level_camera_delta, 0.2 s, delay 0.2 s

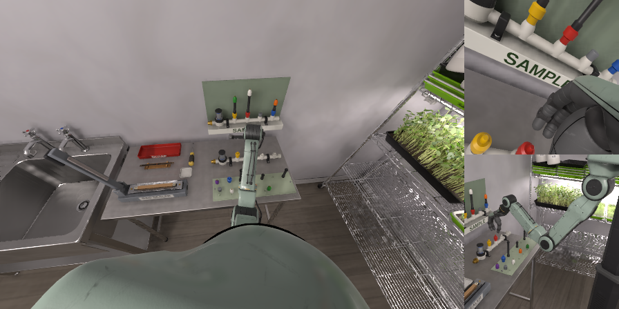R 99 669 597, 0 100 1, 26 -1 97, 36, tips 19 28 148, 31 83 150, 8 84 150, -13 48 79. Base. Head 25 51. Camera 818, 0 78 63, 100 0 0

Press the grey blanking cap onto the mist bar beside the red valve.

R431508448499517500501t500500501i500501500m500500500r500501500 B500500500 E500500
